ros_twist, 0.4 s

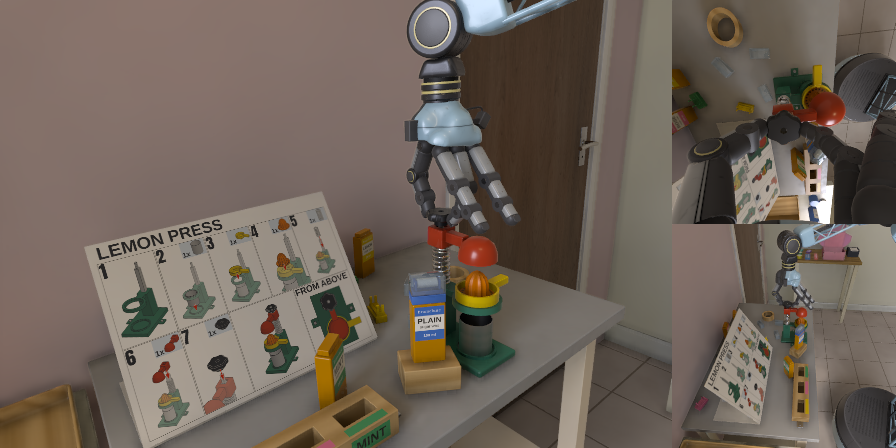R 728 58 245, 0 0 -100, -98 -22 0, 40, tips 0 -33 176, 30 121 160, 0 30 178, -30 122 159. Base. Camera 80 383 456, 93 -21 -30, -24 -97 -8

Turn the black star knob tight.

twist: {linear: {x: 0.001, y: 0.001, z: 0.000}, angular: {x: 0.00, y: 0.00, z: -1.52}}
gripper: {position: 0.023}
thumb: {thumb_x: 0.000, thumb_y: 0.044, thumb_z: -0.017}
index: {index_x: 0.000, index_y: -0.029, index_z: 0.022}
middle: {middle_x: 0.000, middle_y: -0.056, middle_z: -0.033}
ring: {ring_x: 0.000, ring_y: -0.028, ring_z: 0.023}
cmd_vel: {linear: {x: 0.000, y: 0.000}, angular: {z: 0.000}}
